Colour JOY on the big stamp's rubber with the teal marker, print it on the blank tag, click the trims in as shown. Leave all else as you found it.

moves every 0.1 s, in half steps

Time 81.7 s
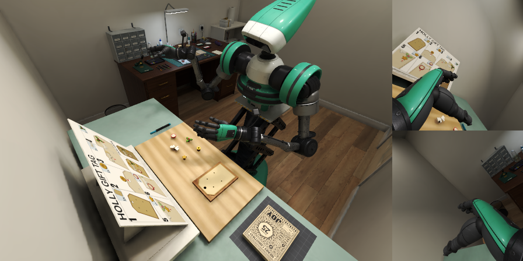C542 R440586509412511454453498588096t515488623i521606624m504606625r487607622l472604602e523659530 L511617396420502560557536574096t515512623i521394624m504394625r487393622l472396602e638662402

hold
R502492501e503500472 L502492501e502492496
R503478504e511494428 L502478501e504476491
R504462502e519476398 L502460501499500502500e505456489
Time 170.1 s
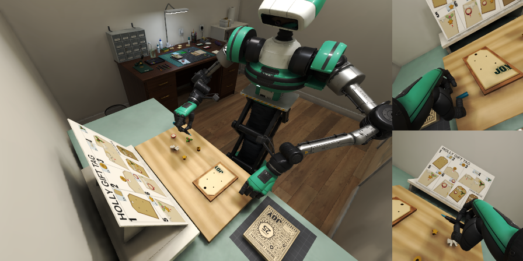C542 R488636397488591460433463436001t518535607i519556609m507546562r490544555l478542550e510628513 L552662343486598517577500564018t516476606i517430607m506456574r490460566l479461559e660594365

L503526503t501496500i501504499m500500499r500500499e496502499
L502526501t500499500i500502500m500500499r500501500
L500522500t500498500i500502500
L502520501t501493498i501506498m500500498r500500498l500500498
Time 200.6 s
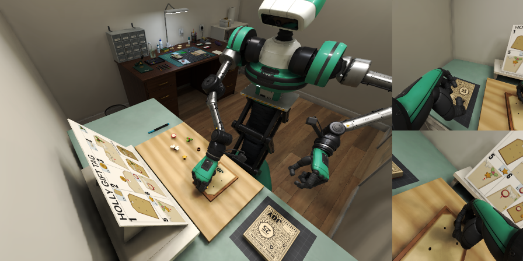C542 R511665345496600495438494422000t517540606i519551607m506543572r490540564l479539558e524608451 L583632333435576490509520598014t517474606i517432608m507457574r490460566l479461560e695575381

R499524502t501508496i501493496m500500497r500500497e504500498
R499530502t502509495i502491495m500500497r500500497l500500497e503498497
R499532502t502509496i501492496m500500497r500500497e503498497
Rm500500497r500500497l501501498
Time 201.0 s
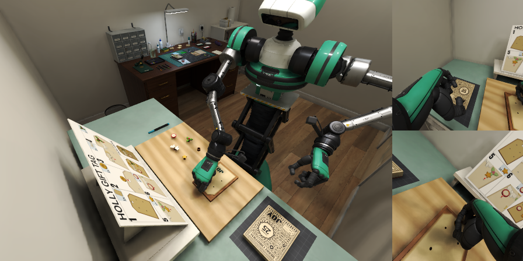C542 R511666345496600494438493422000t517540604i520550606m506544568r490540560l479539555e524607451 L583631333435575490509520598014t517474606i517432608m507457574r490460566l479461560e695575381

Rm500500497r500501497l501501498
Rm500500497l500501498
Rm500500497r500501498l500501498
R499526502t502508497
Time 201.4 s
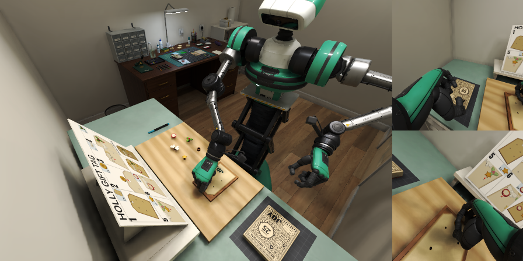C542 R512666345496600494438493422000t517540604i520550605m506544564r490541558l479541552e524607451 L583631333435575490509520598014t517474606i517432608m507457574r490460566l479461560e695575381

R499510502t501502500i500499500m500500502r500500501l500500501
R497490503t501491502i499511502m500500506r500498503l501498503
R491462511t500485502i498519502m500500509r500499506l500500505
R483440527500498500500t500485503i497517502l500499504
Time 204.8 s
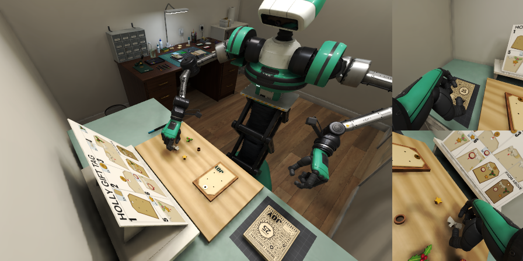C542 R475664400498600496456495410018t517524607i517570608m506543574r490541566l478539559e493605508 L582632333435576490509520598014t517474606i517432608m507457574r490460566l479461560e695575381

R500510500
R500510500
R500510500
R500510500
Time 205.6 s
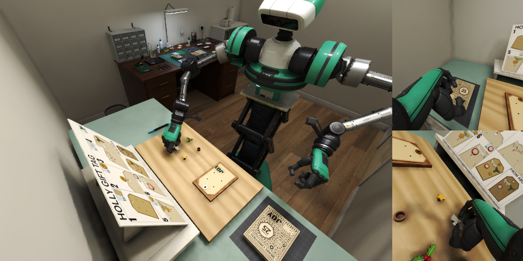C542 R475668400498600496457495410018t517524607i517570608m506543574r490541566l478539559e494607507 L582632333435576490509520598014t517474606i517432608m507457574r490460566l479461560e695575381

R500510500
R502510501
R500500500
R500498500
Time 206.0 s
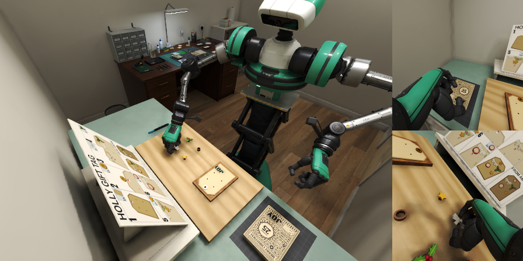C542 R475669400498600496457495410017t517525606i517570608m506543574r490541566l478539559e494607507 L583632333435576490509520598014t517474606i517432608m507457574r490460566l479461560e695575381

hold
hold
hold
hold
R500494500
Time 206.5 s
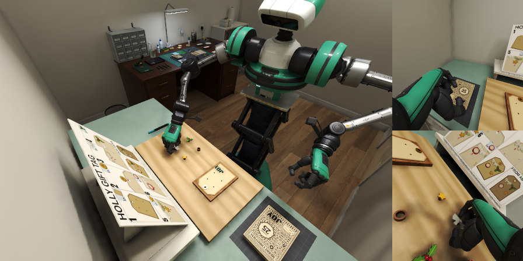C542 R475669400498600496457495410017t517524606i517570608m506543574r490541566l478539559e494607507 L582632333435576490509520598014t517474606i517432608m507457574r490460566l479461560e695575381

R500488500
R500488500
R499492502
hold
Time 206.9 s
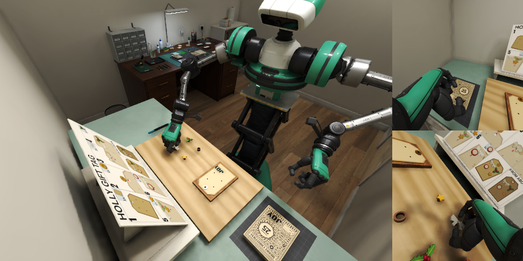C542 R475667400498600496457495410018t517524606i517570608m506543574r490541566l478539559e494606507 L582632333435576490509520598014t517474606i517432608m507457574r490460566l479461560e695575381

R500498500
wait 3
Rt501505500i501495500
hold
R497498500t500504500i501495500
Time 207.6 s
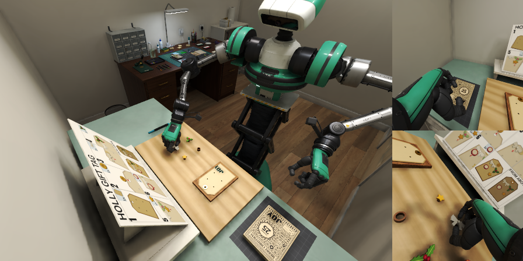C542 R475667400498600496457495410011t518528606i518566608m506543574r490541566l478539559e494606507 L582632333435576490509520598014t517474606i517432608m507457574r490460566l479461560e695575381

Ri501495500
Rt500501500i501495500
Rt500502500i500495500
Rt500503500i500495500
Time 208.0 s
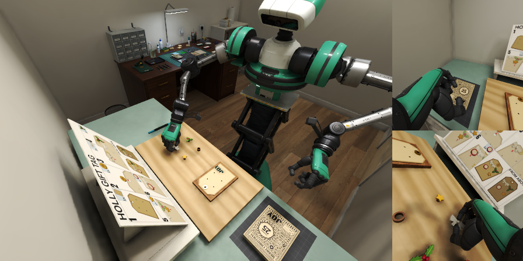C542 R475667400498600496457495410007t518530607i519560608m506543574r490541566l478539559e494606507 L582632333435576490509520598014t517474606i517432608m507457574r490460566l479461560e695575381

Rt500504500i500495500
Rt500504500i501494500
Rt500504500i501494500
Ri500500499
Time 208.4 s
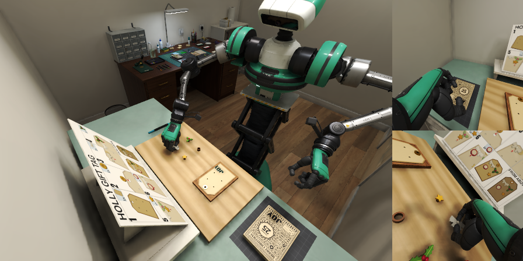C542 R475667400498600496456495410001t517534607i519555609m506543574r490541566l478539559e494606507 L582632333435576490509520598014t517474606i517432608m507457574r490460566l479461560e695575381

R502502501t500504499
Rt500501498i500496498
Rt500503497i501493497m500500497r500500498l501500498
Rr500500497
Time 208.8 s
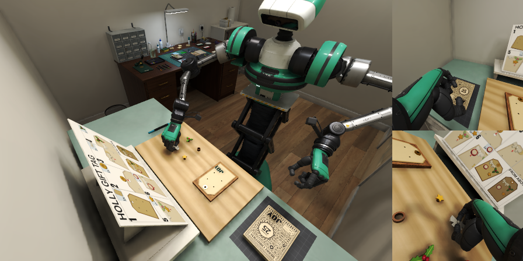C542 R475667400498600496456495410000t517535606i519556608m506543572r490541565l479539558e494606507 L582632333435576490509520598014t517474606i517432608m507457574r490460566l479461560e695575381

Rm500500497l501501497
Rm500500497r500500497
Rt501503499m500500497r500500497l500500498
R502498501m500500497r500500497l500500498
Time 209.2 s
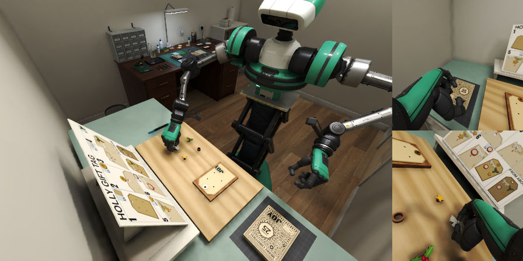C542 R475667400498600496456495410000t517535606i519555608m506543569r490540561l479540556e494606507 L582632333435576490509520598014t517474606i517432608m507457574r490460566l479461560e695575381

R502490501
R500478500m500500497r500501498l500501498
R500462500
R505452497
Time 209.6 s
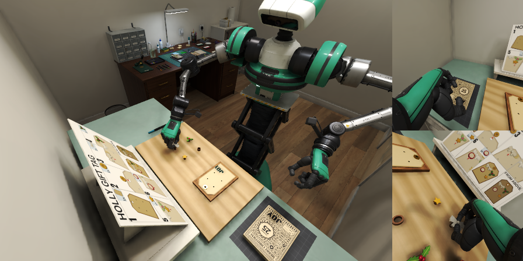C542 R475663400498600496456495410000t518535606i519555608m507544566r490541559l479541553e493605508 L582632333435576490509520598014t517474606i517432608m507457574r490460566l479461560e695575381

R520454478498504499500i501495498m500501499r499501499l500501499
R538460453498510499500
R559476429500516500500
R572492417502520501500
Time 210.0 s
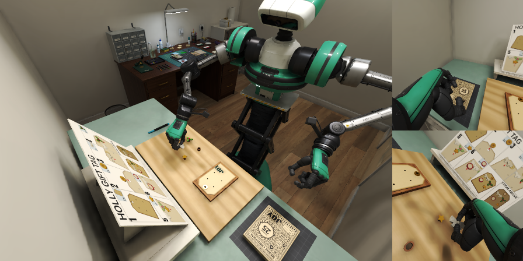C542 R484655389498600496449495414000t518535606i519554609m507544565r490542558l478542552e494606500 L582632333435576490509520598014t517474606i517432608m507457574r490460566l479461560e695575381

R577500410499520502500e529518400
R575500409499520502500
R574500411500520500500
R576500412500520500500
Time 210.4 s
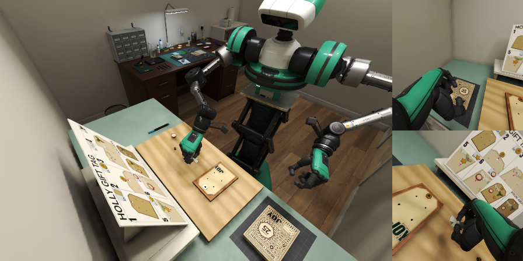C542 R500655369497600496437495423000t518535606i519554609m507544565r490542558l478542552e502609477 L582632333435576490509520598014t517474606i517432608m507457574r490460566l479461560e695575381

R576500412499520502500
R574500414499520502500e573488400
R569500420500518500500e577480408
R561500431500516500500e575478422
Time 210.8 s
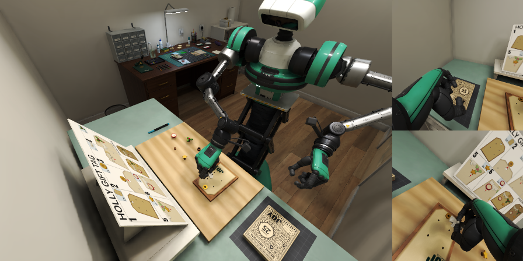C542 R515655351496600497426495432000t518535606i519554609m507544565r490542558l478542552e517607456 L582632333435576490509520598014t517474606i517432608m507457574r490460566l479461560e695575381

R542506451499512502500e558482447
R521510473499506502500e534486471
R508508491e514492488
R501502498
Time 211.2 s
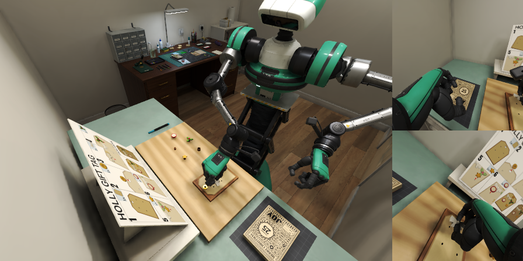C542 R520657346496600497424495436000t518535606i519554609m507544565r490542558l478542552e526604448 L582632333435576490509520598014t517474606i517432608m507457574r490460566l479461560e695575381

hold
hold
hold
R500512500498504499500e500498497
R499524502498506499500e501494496
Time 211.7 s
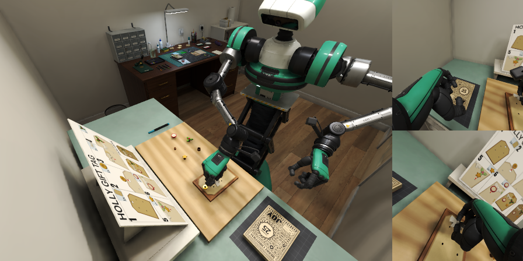C542 R520658346496600497423495436000t518535606i519554609m507544565r490542558l478542552e526604448 L582632333435576490509520598014t517474606i517432608m507457574r490460566l479461560e695575381

R499528502500506500500e504496495
R499526502500504500500e507498495
R502522501e505498497
R502514501500502500500e503496497
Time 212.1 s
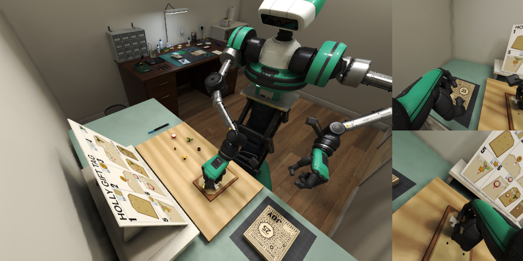C542 R520664346496600497421495439000t518535606i519554609m507544565r490542558l478542552e527603447 L582632333435576490509520598014t517474606i517432608m507457574r490460566l479461560e695575381

R500508500e501498498
hold
R500498500
hold
hold
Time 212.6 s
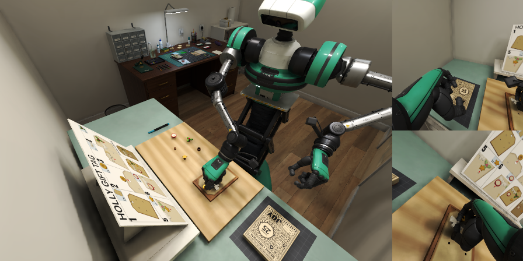C542 R520665346496600497421495439000t518535606i519554609m507544565r490542558l478542552e527603446 L582632333435576490509520598014t517474606i517432608m507457574r490460566l479461560e695575381

hold
R499500502
R499502502
R499504502500498500500e494492501
Re494488501
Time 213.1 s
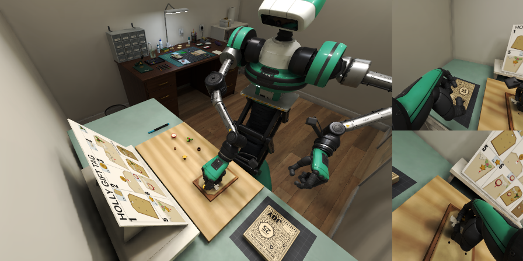C542 R520665346496600497421495439000t518535606i519554609m507544565r490542558l478542552e526603446 L582632333435576490509520598014t517474606i517432608m507457574r490460566l479461560e695575381

R500502500
R502504501
R502504501
R500500500
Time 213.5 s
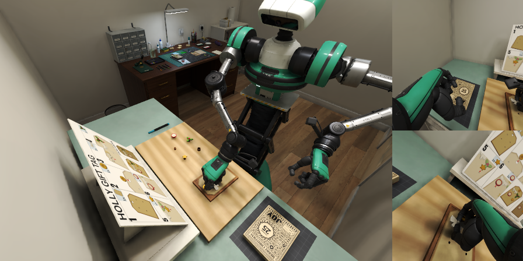C542 R520666346496600497421495439000t518535606i519554608m507544565r490542558l478542552e526602446 L582632333435576490509520598014t517474606i517432608m507457574r490460566l479461560e695575381

R500498500
hold
hold
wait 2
Rt500504498r500501499
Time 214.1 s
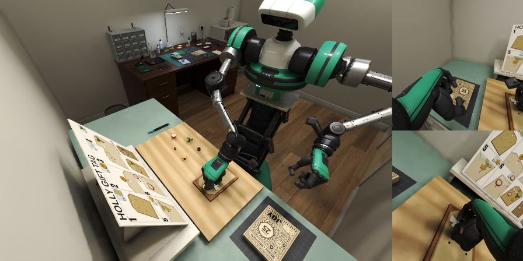C542 R520665346496600497421495439000t518534606i519554608m507544565r490542558l478542552e526602446 L582632333435576490509520598014t517474606i517432608m507457574r490460566l479461560e695575381

R500500500m500500499l500500499
Ri501495497r500501499
R503500500m500501499r500500499
R503500503
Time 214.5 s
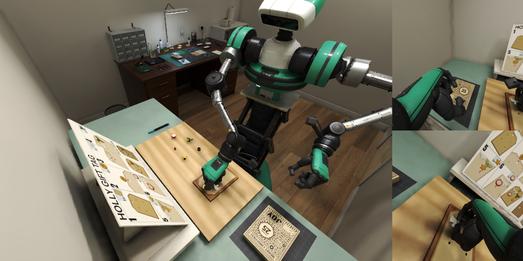C542 R520666346496600497421495439000t517535606i519554608m507545564r490543557l478542552e527602446 L582632333435576490509520598014t517474606i517432608m507457574r490460566l479461560e695575381

R502502504
hold
R499502504
R497500503
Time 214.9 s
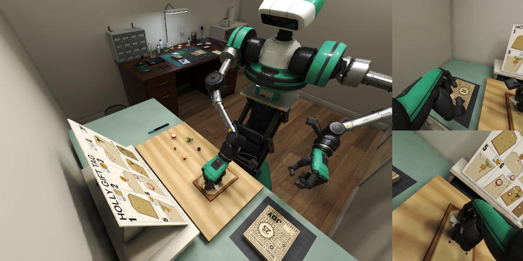C542 R520666346496600497421495439000t517535606i519554608m507545563r490543556l478542551e526602447 L582632333435576490509520598014t517474606i517432608m507457574r490460566l479461560e695575381

R497500500
R497500497
R498500496
R501500496
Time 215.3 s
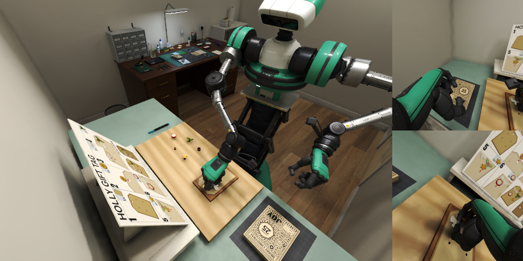C542 R519666346496600497421495439000t517535606i519554608m507545563r490543556l478542551e527602446 L582632333435576490509520598014t517474606i517432608m507457574r490460566l479461560e695575381

R504498498
R507498501
R505500504
R502502504
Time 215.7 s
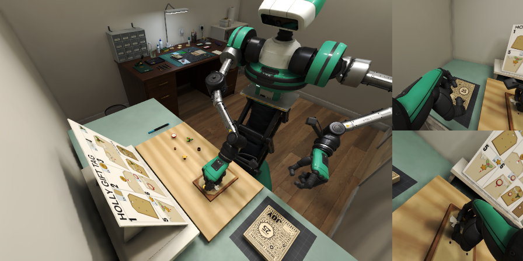C542 R520666346496600497421495439000t517535606i519554608m507545563r490543556l478542551e527602446 L582632333435576490509520598014t517474606i517432608m507457574r490460566l479461560e695575381

R499502504
R498502506
R497502503
R497502500
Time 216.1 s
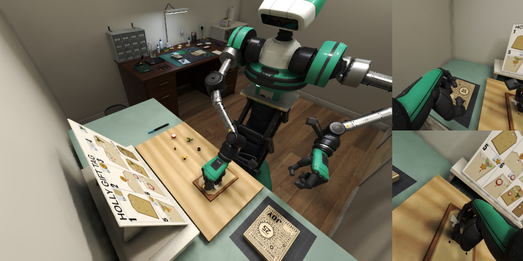C542 R520666346496600497421495439000t518535606i519554608m507545563r490543556l478542551e526602447 L582632333435576490509520598014t517474606i517432608m507457574r490460566l479461560e695575381

R500500500
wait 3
R502502501
R502504501
R500498500
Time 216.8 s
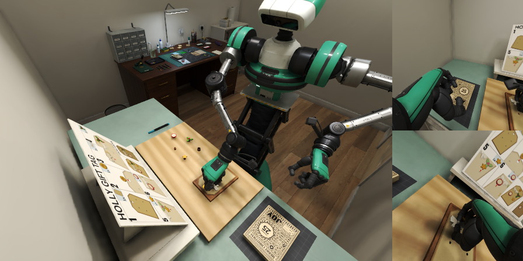C542 R520666346496600497421495439000t517535606i519554608m507545563r490543556l478542551e527602446 L582632333435576490509520598014t517474606i517432608m507457574r490460566l479461560e695575381

hold
hold
hold
hold
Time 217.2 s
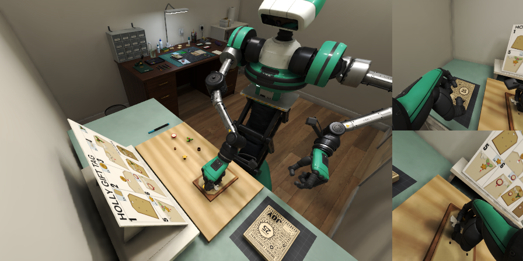C542 R520666346496600497421495439000t517535606i519554608m507545563r490543556l478542551e527602446 L582632333435576490509520598014t517474606i517432608m507457574r490460566l479461560e695575381

hold
Ri501496499m500500499
Rt500501499i500498499
Rt500499500i500500499m500500501
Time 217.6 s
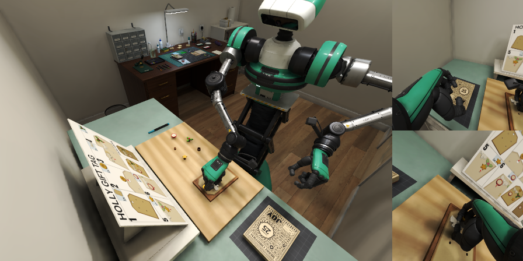C542 R520666346496600497421495439000t517535606i519555608m507545563r490543556l478542551e527602446 L582632333435576490509520598014t517474606i517432608m507457574r490460566l479461560e695575381

Ri500501500m500500501
Rt500498500i500502500
Rt500497500i500502500
Rt500495500i499505499
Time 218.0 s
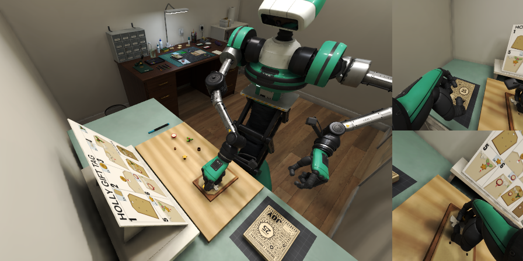C542 R520666346496600497421495439005t517532606i519557608m507545564r490543556l478542551e527602446 L582632333435576490509520598014t517474606i517432608m507457574r490460566l479461560e695575381

Rt500494501i499507499m500499505r500498504l501499504
Rt500497501m500500506r500499504l500499504
Rt500501500m500500506r500499503l501497504
Rm500499505r500498504l501498503
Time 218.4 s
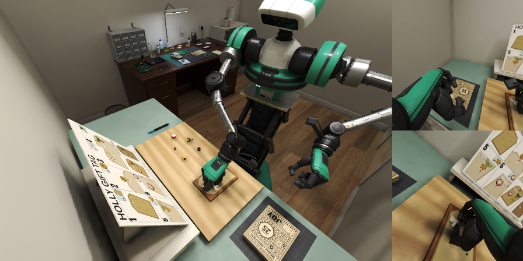C542 R520666346496600497421495439011t517529606i518564607m507545570r490541561l478539556e527602446 L582632333435576490509520598014t517474606i517432608m507457574r490460566l479461560e695575381

R500494503m500499504l501499504
R500484503t501501500r500499503
R500478500t500501500m500500502r500500502
R503480500
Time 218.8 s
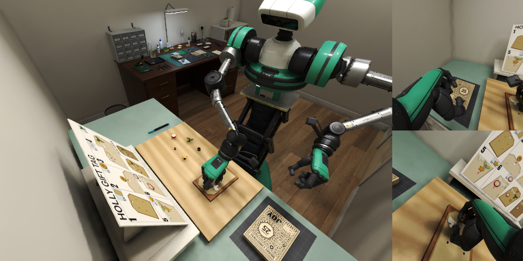C542 R520664346496600497421495439009t518530606i518564607m507544574r490539564l479539559e525602447 L582632333435576490509520598014t517474606i517432608m507457574r490460566l479461560e695575381

R503488500i500499500r500501501
Rr500501501
hold
hold
Rt500504500i500496500
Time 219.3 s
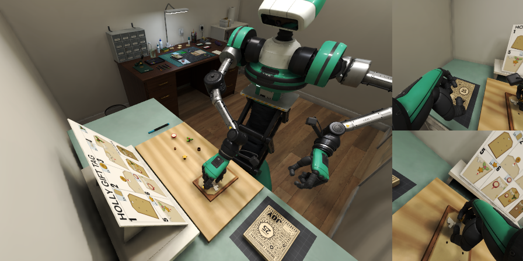C542 R520662346496600497421495439008t517531606i518563607m507544574r490540566l479539559e525601447 L582632333435576490509520598014t517474606i517432608m507457574r490460566l479461560e695575381

hold
Rt500504500i500495500
Ri500495500
Rt500502500i500495500
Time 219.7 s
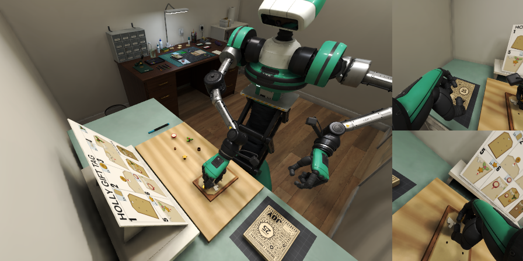C542 R520662346496600497421495439000t517535606i518557608m507544574r490540566l479539559e525601447 L582632333435576490509520598014t517474606i517432608m507457574r490460566l479461560e695575381

Rt500502500i500495500
Rt500502500i500495500
Rt500503500i500496500
Rt500503500i500498500
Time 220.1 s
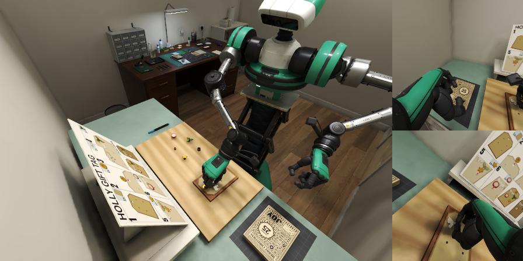C542 R520662346496600497421495439000t517538606i519552608m507544574r490540566l479539559e525601447 L582632333435576490509520598014t517474606i517432608m507457574r490460566l479461560e695575381

Rt500504500
R500502500t500504500
R500508500t500501499i500498499
R500514500t501502498i501496498m500500498r500500498l500501499
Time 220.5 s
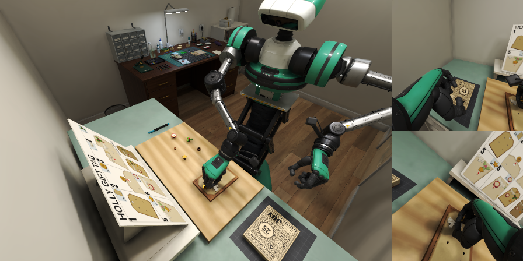C542 R520663346496600497421495439000t517540607i519552608m507544574r490540566l479539559e526601447 L582632333435576490509520598014t517474606i517432608m507457574r490460566l479461560e695575381

R500516500500502500500m500500497r500500497l500500498
R499518502m500500497l500500497
R499524502t501506497i501494497m500500497r500500497l500500497
R499530502501500498500t501509496i501492496m500500497r500500497l501501498
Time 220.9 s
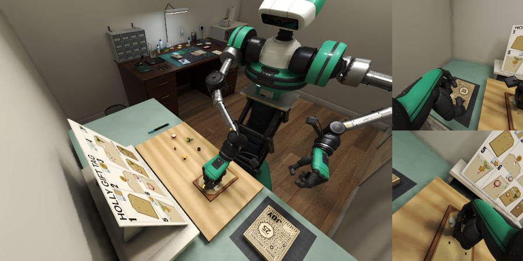C542 R520664346495600496421494439000t517540605i520550606m507544570r490540562l478539556e527602446 L583631333435575490509520598014t517474606i517432608m507457574r490460566l479461560e695575381

R499534502m500500497r500500497l501501498
R499534502t501507498i500494498m500500497r500500497l501501498
Rt500504500i499497500m500500497r500501498l500501498
Rt501504500i500496500m500500499
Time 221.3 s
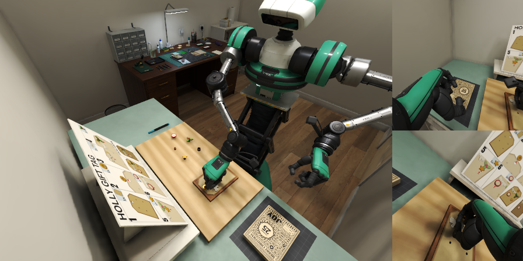C542 R520665346496600495421494439000t517540604i520550605m507544566r490541559l479541553e527602446 L583631333435575490509520598014t517474606i517432608m507457574r490460566l479461560e695575381

Rt501505500
Ri501495500
R497526503i500496500r500501501l500500501
R497512503t501499502i499503502m500500502r500500502l501499502
R495492506t500490504i498513503m499500506r500500504l501499504
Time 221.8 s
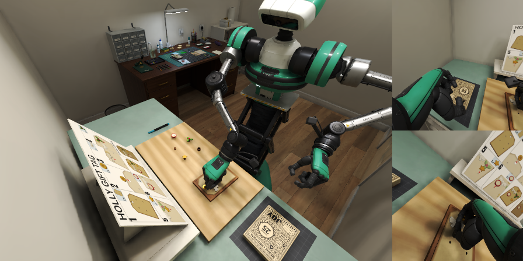C542 R520665346496600496421495439000t517539605i519552605m507544568r490541560l479540555e527602446 L583632333435576490509520598014t517474606i517432608m507457574r490460566l479461560e695575381

R489464520t500486503i497517502l500500503
R482448542t500488502i498516501m500501503l500500503e440486534
R471462574500502500500t500494500i499507500m500500502r500500502e420494559
R461484597t500498499e413506579
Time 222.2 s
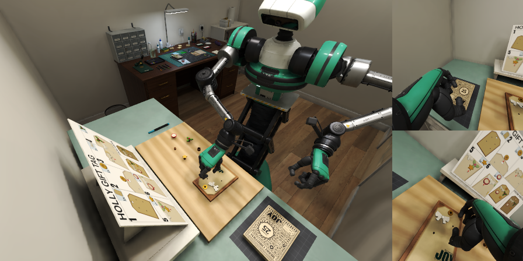C542 R516657357496600496420494440016t517526607i517569607m506544573r490541564l479540558e515601454 L582632333435576490509520598014t517474606i517432608m507457574r490460566l479461560e695575381

R456498606501504498500m500499502r500500502l500499501e419510591
R453498606m500500501e429504595
R455498607r500499501l500499501e440500598
R456498609503502500500r500499501e447496601
